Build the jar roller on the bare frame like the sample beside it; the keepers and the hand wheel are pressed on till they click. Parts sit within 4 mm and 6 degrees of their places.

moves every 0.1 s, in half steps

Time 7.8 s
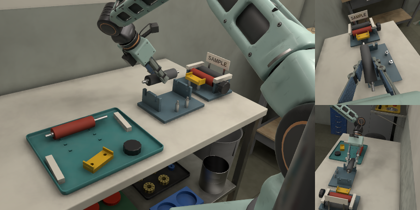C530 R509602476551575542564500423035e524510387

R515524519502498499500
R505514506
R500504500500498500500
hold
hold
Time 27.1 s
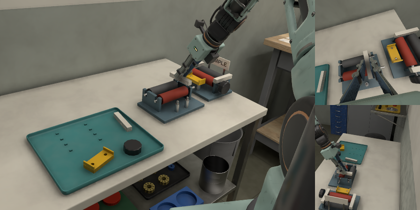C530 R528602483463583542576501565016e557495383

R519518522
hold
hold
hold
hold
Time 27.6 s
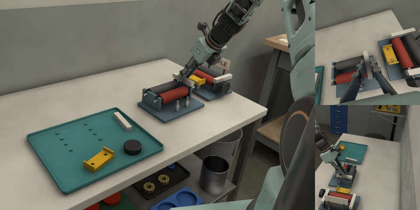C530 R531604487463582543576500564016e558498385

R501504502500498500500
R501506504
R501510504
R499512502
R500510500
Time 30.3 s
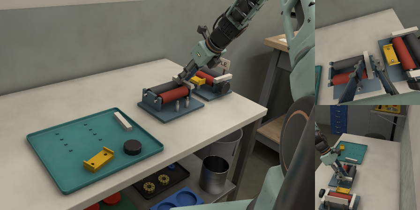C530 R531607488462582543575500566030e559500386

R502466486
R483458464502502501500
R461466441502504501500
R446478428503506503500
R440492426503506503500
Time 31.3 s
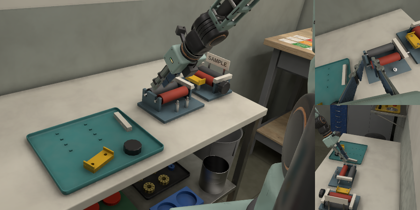C530 R509600458464578550581500559030e567482371

R436510425505506506500e557530512
R435508431505506506500e534532518
R435514429505506504500
R440520435503506503500
R447524445501504502500
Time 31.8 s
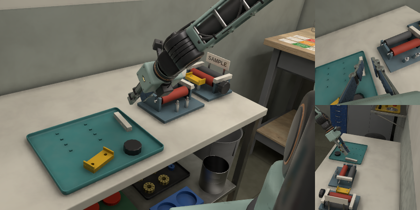C530 R491604436465575557585500553030e575491376

R462526464501502502500
R479522486
R491514495
hold
hold
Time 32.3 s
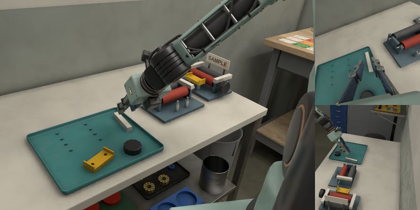C530 R485609431465574558586500552030e572496381

hold
R496516505500500500496
R491532510
R487550515500498500500
R486556519
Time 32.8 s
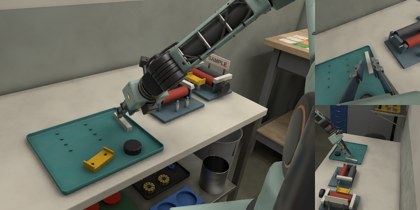C530 R483615433465574557585500552026e571503385

R491546516
R493530508
R499514502
hold
hold
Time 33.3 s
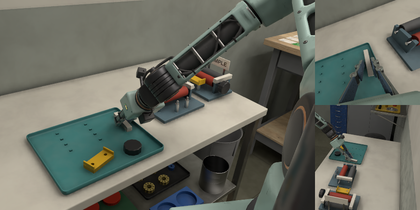C530 R482622435464574557585500553026e570510389

hold
R500500500500500500481
hold
hold
hold
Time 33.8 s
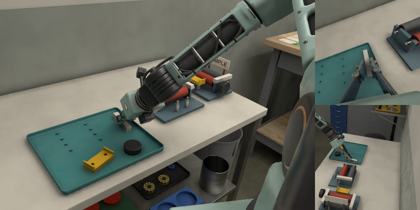C530 R482622435464574557585500553016e570510389

hold
hold
R500496500
R499482502
R501466504e506472485
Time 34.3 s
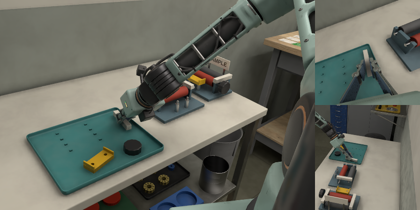C530 R482621435464574557585500553016e570508389

R514448517500496500500
R530438534502492501500
R544442550500490500500
R553454561500490500500
R556462566500488500500
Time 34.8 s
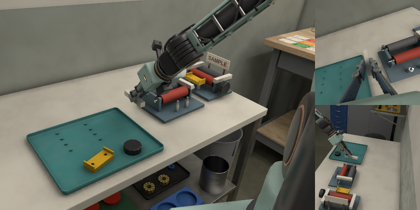C530 R491606446460574555581500558016e575494379

R560470567502488501500
R554480564502492501500
R548492556500494500500
R531506536500496500500
R515516519
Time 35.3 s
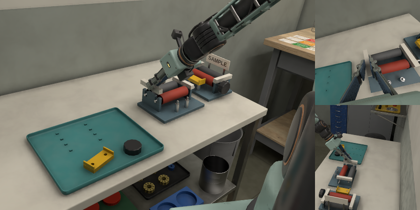C530 R504602461455573552576501565016e577491376

hold
hold
R501500498
hold
R500502500
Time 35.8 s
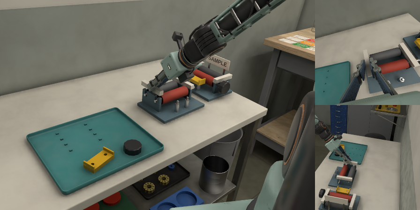C530 R505604462456573552576500565016e578493377

R501504498500498500500
R501508496
R501514498
R501516498
R500514500
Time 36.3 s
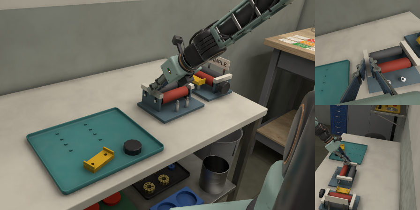C530 R505607461455573552576500565016e580496378

R500510500
R500506500
hold
hold
R500510500
R500518500
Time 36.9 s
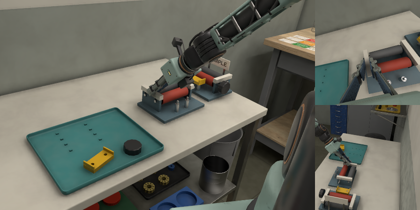C530 R505608461455573552576500565016e581497379

R500528500
R500534500
R498534499
hold
R498524499
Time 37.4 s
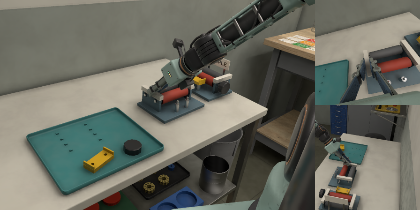C530 R505608461455572553576500565016e583500380

R498514499
R498504499
R498496499
R498494499
hold
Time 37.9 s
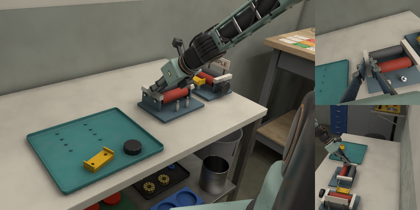C530 R505608461455573552576500565016e581497379

hold
R498496499499500502540
R498498499499500502540
R498498499500498500540
R502500499498500499540
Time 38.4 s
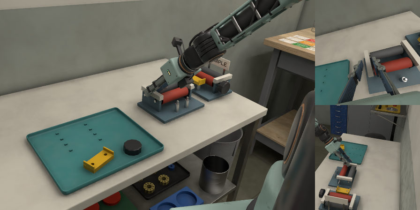C530 R504608461455573552575501566042e581497379

R506484493498500499540
R506464481500500500540
R493460452499498498534
R478466425497494497500
R464480410497490497500
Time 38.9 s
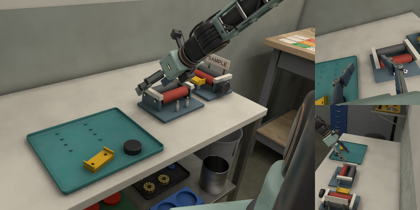C530 R502599449455574549574500568097e579487372

R462494408495490496500
R458502407493490494500
R454504406493488494500
R456506408495488494500
R458508407495488494500
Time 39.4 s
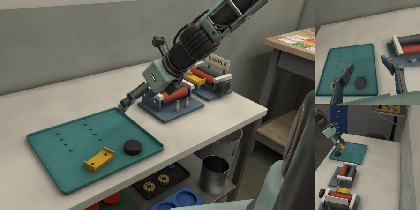C530 R491600423454579541566500575097e575480366

R457508404493488494500
R456510406493488494500
R456512408495488494500
R458514409495488494500
R460518416495492496500
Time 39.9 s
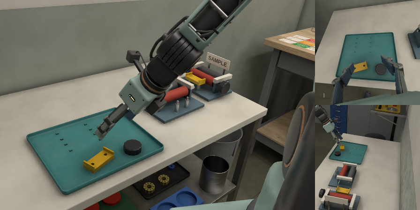C530 R480603400455582534559499581097e566477365

R463522427497494497500
R471524450
R483524474498498499500
R492514491
hold
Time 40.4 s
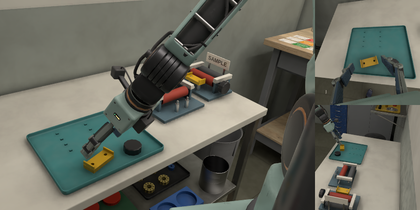C530 R474608388455584531556500583097e561482372

hold
R500500500
R500504500
R497518503
R496534507
R491550510
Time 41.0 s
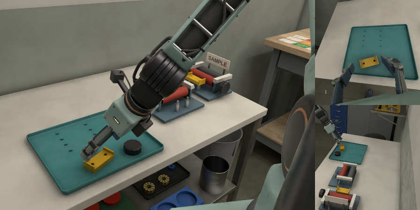C530 R473612389455584531556500583097e561486376

R489560509
R490548507
R494530505
R498512501
R498502499
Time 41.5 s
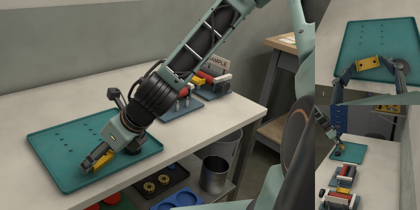C530 R471623390455584531556500583097e559499385

R500500500
hold
R500500500500498500468
hold
hold
hold
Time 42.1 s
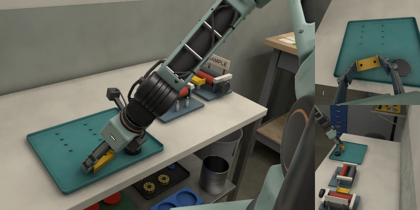C530 R471623390455584531556500583079e559499385

hold
hold
R500496500
R501480502
R506462508500502500500
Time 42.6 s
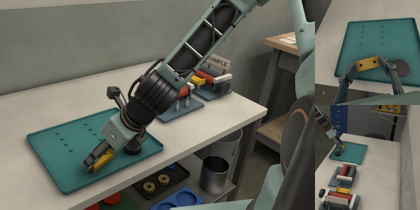C530 R471621391454584531556500583075e559496384

R527452531
R548452558500504500500
R562462574500508500500
R565474577500510500500
R566480580500510500500
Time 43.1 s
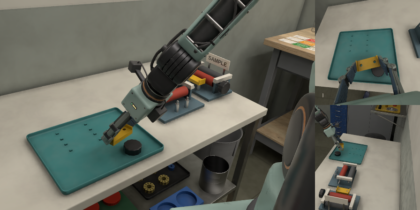C530 R482611403456584532559500580075e567482371

R568484580500510500500
R567486578502510499500
R567486578502510499500
R566488580501512498500
R568488582500512500500
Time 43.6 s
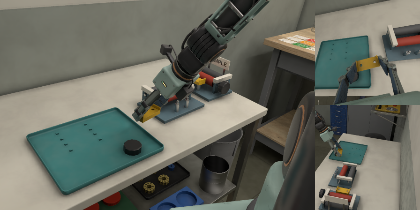C530 R502606428459584537567500574075e569478366

R566488580500510500500
R569490578502510499500
R567492578502510499500
R565494577500510500500
R563500577500510500500
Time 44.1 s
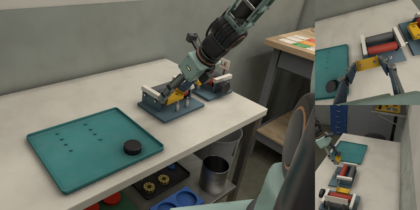C530 R520603450463583541574500567075e567479367

R557506569
R539512545502504499500
R522516525
R507512510
hold
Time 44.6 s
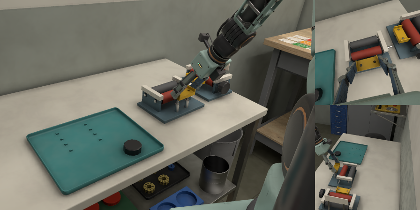C530 R530606461464583542576500565075e568484373

R501500498
hold
R500502500
R499506502499500502500
R499510502
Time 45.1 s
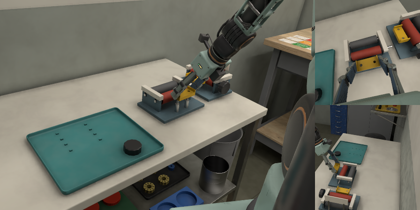C530 R530607461464583542576500565075e568485373

R499514502
R498516501
R500518500499500502500
R500518500
R500516500
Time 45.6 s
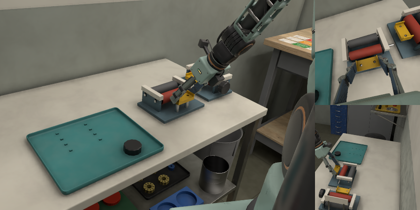C530 R530611461463583542576501565075e571488376

R498512499
hold
hold
R500504500500500500515
R500502500
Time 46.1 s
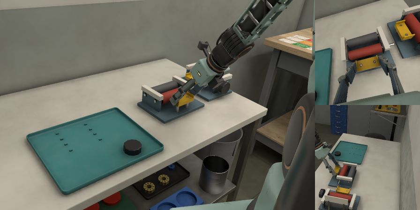C530 R529613462463583543576500565075e571489376

hold
R501494498
R504482495
R504470487499498502500
R495462465505490506500
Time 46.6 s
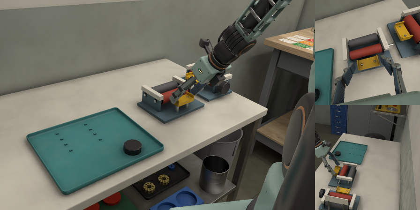C530 R530609460463583542576501565090e571486374

R485460446510482509500
R479474438513478512500
R474490438514474517500e620536468
R472498440513472518500e623556471
R473498442513472518500e605562474
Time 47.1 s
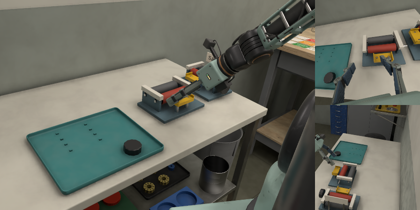C530 R524604444445572542560500580090e598490364

R472502440511472520500e586562477
R470504439511472520500e572562481
R470506437511472520500e561562484
R472506440508472521500e545554490
R472508438507472521500e530546496
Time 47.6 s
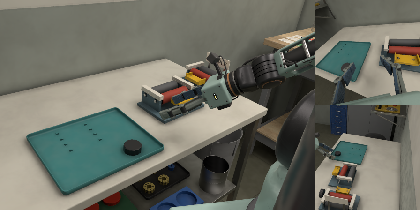C530 R516604427424556531538500593090e616506359

R472510438507472521500
R472510438505472520500
R472512440505472520500
R469516441503474520500
R468520445501478517500
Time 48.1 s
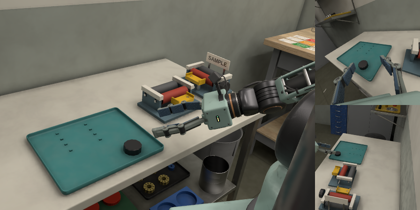C530 R509607410409539512513500599090e622520360

R474522461500488508500
R481522478499494504500
R490512493
R496504499
hold
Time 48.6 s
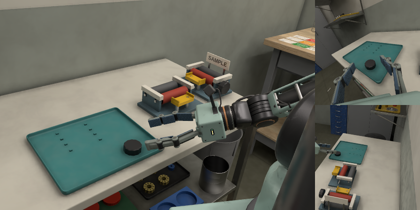C530 R504611405406534506506500600090e622527363

hold
R498504501500500500468
R495508503
R490512505
R486516506
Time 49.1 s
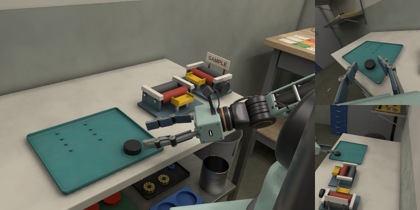C530 R503613405406534506506500600066e621529364

R484518506500502500500
R484520504
R482524503
R480528503
R480526503
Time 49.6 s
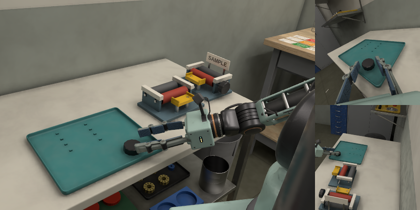C530 R498619406406534507507500600058e620537368

R483524501
R487520501
R494512500
R496506501
R498504499
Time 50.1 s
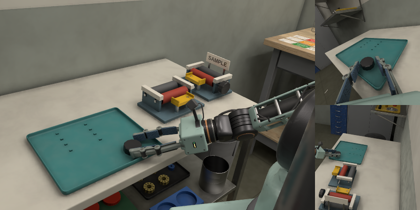C530 R495623406406534507507501600058e618541370

hold
hold
R500502500500500500479
hold
hold
hold
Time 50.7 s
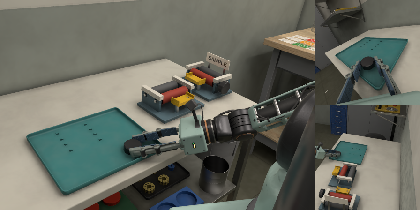C530 R495624406406534506507501600048e618541370

hold
hold
R500496500
R500478500
R503454505501502498500
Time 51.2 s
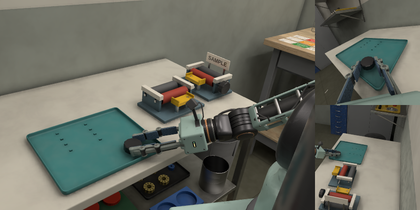C530 R495622407406534507507501600047e618540369

R518434524499512487500
R535426545496524478500
R547436560490534470500
R555456568483544464500
R559472571477546464500
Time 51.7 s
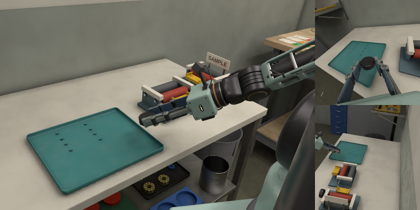C530 R503606417418552523528503596047e615509362

R559480571474546467500
R552486565472542473500
R549486562471540479500e339392503
R549486562467540484500e341424504
R551486563464540488500e357456511
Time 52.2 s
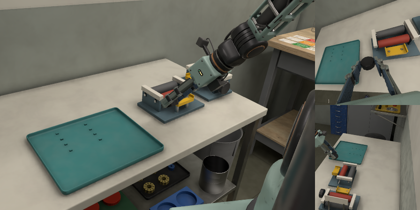C530 R519601437448579532568516571047e577478363

R553486563464542489500e384482519
R556488564460546493500e414506529
R556490564459550498500
R556492564458550507500
R554492564461550512500
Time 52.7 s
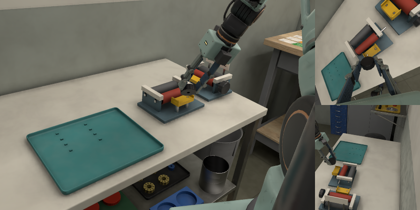C530 R532597453461590520589532532047e557481372

R553494561464550517500
R551496563467552522500
R550498564469552527500
R548502564475552528500
R546506565478552531500
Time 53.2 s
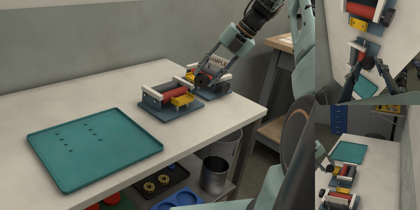C530 R546596470450586510583551476047e564502387

R539516566483550530500
R528536569488544528500
R513548562493534523500
R500546542499520512500
R491532522501508504500
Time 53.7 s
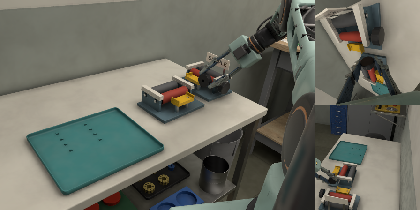C530 R554605488435573521551562441047e574526394

R493514510
hold
hold
hold
R498502501
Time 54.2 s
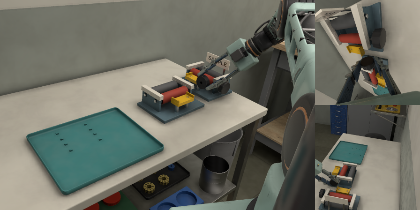C530 R553607489435573522551563441047e574528394

R494508505
R490514507500502500500
R487520509
R486520511
R488518511
